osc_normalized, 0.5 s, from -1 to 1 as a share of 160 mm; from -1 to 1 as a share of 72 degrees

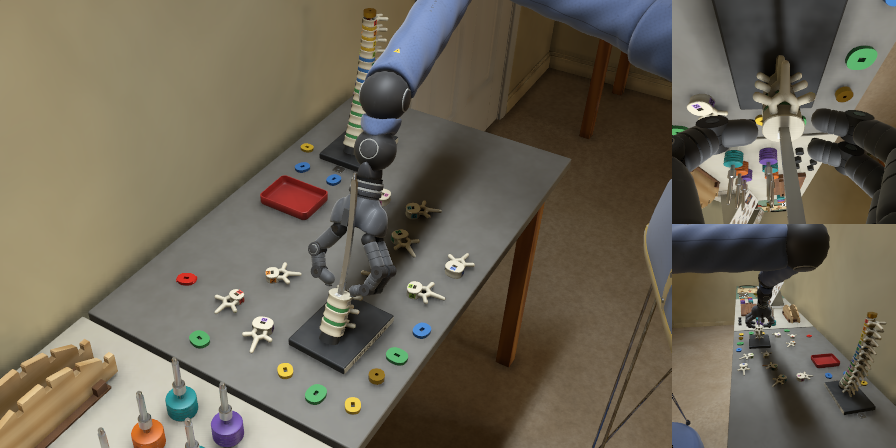R 705 -52 114, 17 50 -85, -87 48 11, 45, tips 0 -35 159, 15 33 160, -15 33 160. Base. Camera 597 1093 1183, 8 -78 -62, -99 -11 0

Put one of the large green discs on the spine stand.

[-0.476, -0.120, -0.165, -0.133, 0.091, -0.395, 0.45, 0.000, 0.006, -0.001, 0.000, -0.008, 0.001, 0.000, -0.013, 0.001, 0.000, 0.000, 0.001]
